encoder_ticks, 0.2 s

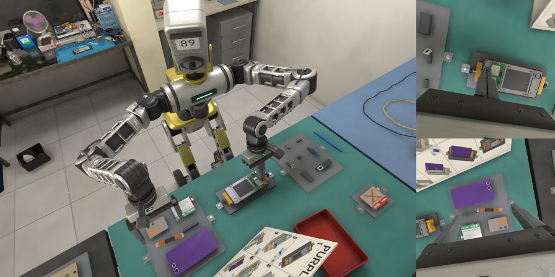R joints 84 60 -56 94 -101 101 27, 507 -348 134, 35 2 -94, 4 -100 0, 110. L joints 105 21 -97 100 -95 83 82, 472 39 56, 32 1 -95, 5 -100 0, 1. Torso joints 241. Base. Camera 766 -285 763, -59 25 -76, 47 88 -7
3007,2734,1409,3123,898,3198,2358,110,3245,2292,946,3189,973,2998,2981,1,241,0,0,2048

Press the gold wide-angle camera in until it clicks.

3007,2734,1409,3123,898,3198,2358,110,3242,2290,945,3187,970,2995,2982,0,241,0,0,2048
